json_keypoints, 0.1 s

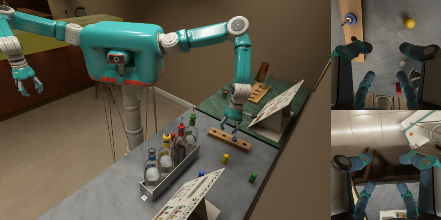R 369 -339 355, 0 1 -100, -18 98 1, 56, tips 0 -35 123, 34 0 123, 0 35 123, -35 0 123. L 221 625 193, -1 -1 -100, 89 46 -1, 57, tips 0 36 123, 35 0 123, 0 -35 123, -35 0 123. Base. Camera 985 440 814, -79 -16 -59, -21 98 2
{"right": {"points": [369.3, -340.2, 474.6, 376.0, -376.7, 354.3, 362.1, -301.7, 354.9], "thumb": [0.0, -34.9, 123.4], "index": [34.5, 0.0, 122.6], "middle": [0.0, 34.8, 123.3], "ring": [-34.6, 0.0, 123.3]}, "left": {"points": [221.6, 626.9, 313.3, 255.0, 643.3, 192.9, 186.6, 607.5, 193.8], "thumb": [0.0, 35.5, 123.1], "index": [35.3, 0.0, 123.1], "middle": [0.0, -35.0, 123.0], "ring": [-35.1, 0.0, 123.2]}, "base": [0.0, 0.0, 0.000]}

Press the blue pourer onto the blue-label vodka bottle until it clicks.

{"right": {"points": [369.5, -340.2, 474.5, 376.2, -376.8, 354.2, 362.2, -301.6, 354.8], "thumb": [0.0, -35.2, 123.3], "index": [34.7, 0.0, 122.6], "middle": [0.0, 34.8, 123.5], "ring": [-34.5, 0.0, 123.4]}, "left": {"points": [181.6, 660.6, 275.1, 217.1, 673.3, 154.8, 144.7, 646.5, 155.4], "thumb": [0.0, 34.8, 123.2], "index": [35.2, 0.0, 123.2], "middle": [0.0, -35.1, 122.6], "ring": [-34.6, 0.0, 122.6]}, "base": [0.2, 0.0, 0.000]}
